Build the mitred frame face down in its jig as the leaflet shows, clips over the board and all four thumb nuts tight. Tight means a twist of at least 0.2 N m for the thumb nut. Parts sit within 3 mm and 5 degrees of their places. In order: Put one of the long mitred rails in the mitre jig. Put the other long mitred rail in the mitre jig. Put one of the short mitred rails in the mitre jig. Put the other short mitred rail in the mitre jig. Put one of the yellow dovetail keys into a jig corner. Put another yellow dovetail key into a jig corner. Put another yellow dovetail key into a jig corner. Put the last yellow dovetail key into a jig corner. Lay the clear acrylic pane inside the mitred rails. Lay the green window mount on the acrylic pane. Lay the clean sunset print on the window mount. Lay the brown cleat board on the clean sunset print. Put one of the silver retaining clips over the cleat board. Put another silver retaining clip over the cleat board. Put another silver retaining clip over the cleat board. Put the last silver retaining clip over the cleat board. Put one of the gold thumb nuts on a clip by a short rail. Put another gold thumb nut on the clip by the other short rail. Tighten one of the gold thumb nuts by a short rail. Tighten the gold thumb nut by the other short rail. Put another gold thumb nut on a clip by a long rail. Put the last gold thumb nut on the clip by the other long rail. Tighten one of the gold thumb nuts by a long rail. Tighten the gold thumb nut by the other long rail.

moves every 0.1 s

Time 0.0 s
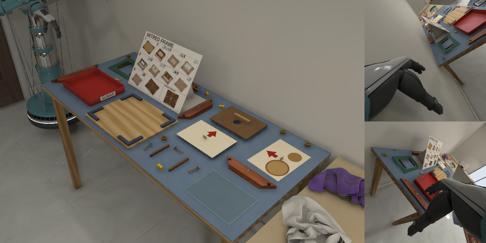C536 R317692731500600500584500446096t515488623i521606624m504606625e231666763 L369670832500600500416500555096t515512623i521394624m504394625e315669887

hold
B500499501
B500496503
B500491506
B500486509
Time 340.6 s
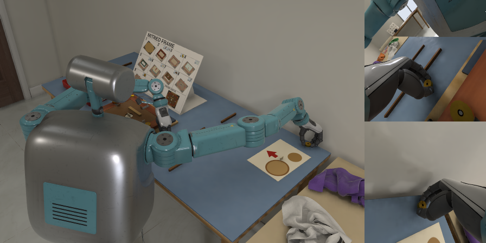C536 R637741547500600500600500495018t515530624i524563626m506563626e561686496 L482741558500600500455500589018t516470624i524438625m507437626e404689573

Rt501511497 Lt501490497i499505498m499506497
hold
R501501500t501512497 Lt500488497i499506498m500507497
hold
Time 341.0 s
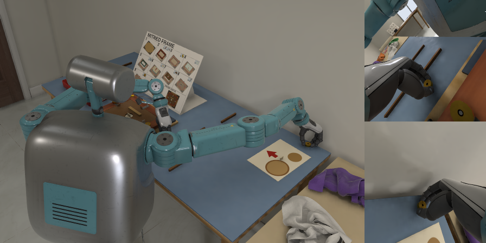C536 R637741547500600500600500495018t515529624i524563625m507562625e561686496 L482741558500600500455500589017t516470624i523439625m506437625e404689573

Ri499494498m499494497
Rt501513496 Lt501487497
hold
Rt501514496m500494498
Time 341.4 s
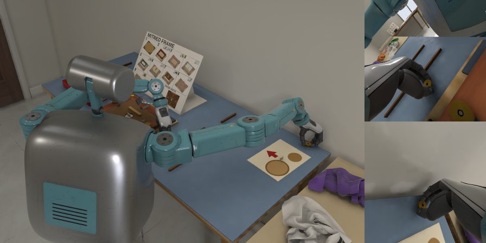C536 R637741547500600500600500495018t515529624i524563625m506562625e561686496 L482741558500600500455500589017t515470624i523439625m507437625e404690573

R500498500i499493498 L500497500t501486496
R500493500t501514496 L500493500
R499486499t501515496m500493497 L498481501m499508497
R496480496 L494465501500499500500i499506498
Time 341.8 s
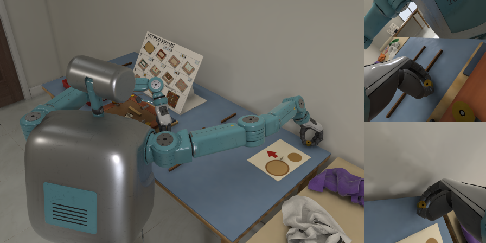C536 R637738547500600500600500495018t515530624i524563625m507562625e561685495 L482738558500600500455500589017t515470624i523439625m506437625e404688573

R493474493 L490462502500488500500t500485495
R490470491e503487479 L488475503500469500500m500508497e460474512
R481475497499491500500 L484489505500455500500i499507498e449470512
R469487510499476500500 L481496505500450500500e447461505
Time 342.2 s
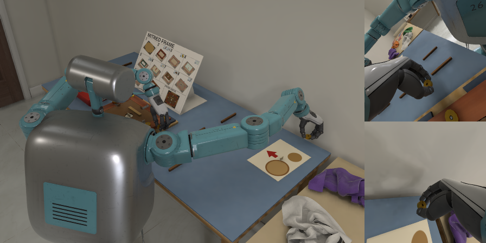C536 R633728545500600500600500499018t515530624i524563625m507562625e563681486 L477727559500600501425499566017t515470624i523439625m506437625e390677577

R461496519500464500500 L481499504500452500500
R459499523500461500500 L482499504499456499500
R459500523500461501500 L482500503499460499500e483444478
R461500522500463501500 L483500504499463500500e498439468
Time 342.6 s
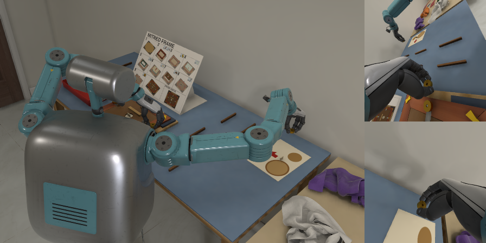C536 R616727553501600499587500549018t515530624i524563625m507562625e564684475 L469726561500600501400500508016t515470624i523439625m506437625e377657573

R464500520501465501500 L485500503499465500500e503455472
R465500520501466501500 L486500503499466500500e497483489
R459501523500461501500 L483500504500461500500e497499499
R451500528500454500500 L481499506500455500500e501499499
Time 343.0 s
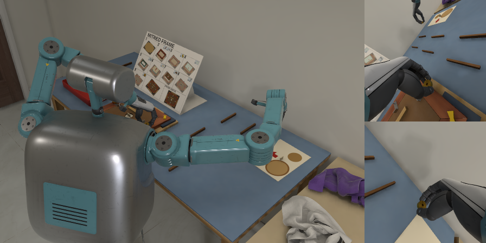C536 R600727562500600499551500586018t515530624i524563625m507562625e564685473 L462727562499600500409499458016t515470624i523439625m506437625e376646566

R447500528500450500500 L482499505500455500500e507501500
R446500528500449501500 L484499505500461500500
R445500527500449501500 L490500503501475500500
R444499525500449501500e495492538 L496500501
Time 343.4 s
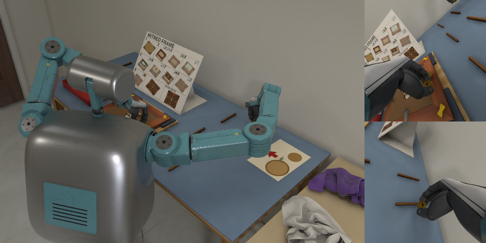C536 R578727573501600499481501598018t515530624i524563625m507562625e564683482 L456726564501600500443500418016t515470624i523439625m506437625e379645565

R442500521500449501500e492492540
R441500519500449501500e489494545
R441500515500449501500e486497547
R440500513500449501500e482500550
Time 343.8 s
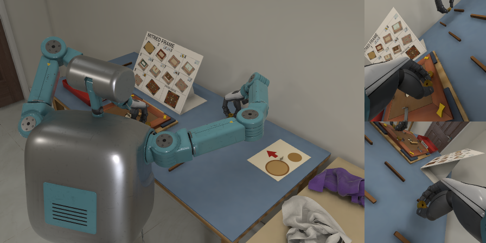C536 R554726581501600500420501560018t515530624i524563625m507562625e559680500 L455726564500600500444500417016t515470624i523439625m506437625e380645565

R440500511500449501500e477499550
R439500510500450500500e472499552 Li499506498m500509496
R439500510500450500500e465499552
R439501510500450500500e459499551
